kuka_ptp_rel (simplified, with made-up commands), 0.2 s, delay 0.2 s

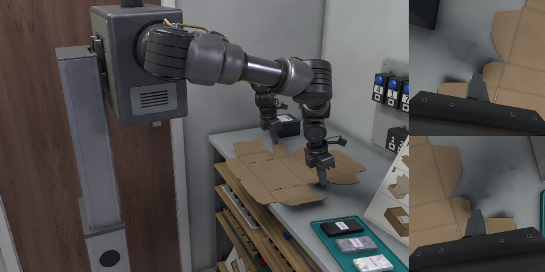R joints 76 7 -120 60 -50 -10 -27, 625 -137 50, 24 -3 -97, -10 -100 1, 0. L joints 76 16 -121 56 -43 -3 -48, 659 228 50, 25 -1 -97, -9 -100 -1, 0. Torso joints 928. Base. Camera -162 -1043 707, 33 86 -39, 93 -37 -4

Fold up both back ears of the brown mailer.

R: PTP_REL {A1 0.31, A2 -0.05, A3 0.19, A4 0.09, A5 -0.36, A6 0.14, A7 0.08}
L: PTP_REL {A1 0.40, A2 0.23, A3 0.21, A4 0.76, A5 -0.41, A6 -0.25, A7 0.26}
